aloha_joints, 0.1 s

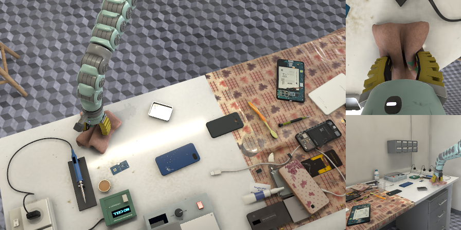R joints 14 25 -9 0 -4 -20 -7, 774 11 27, 26 4 -97, 19 -98 1, 51. Torso joints 584. Camera 1085 454 1140, -39 -18 -91, -42 91 1
[0.237, 0.429, -0.157, 0.005, -0.071, -0.354, -0.114, 0.59, 0.584]

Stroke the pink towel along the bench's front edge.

[0.282, 0.443, -0.188, -0.012, -0.078, -0.345, -0.092, 1.00, 0.582]
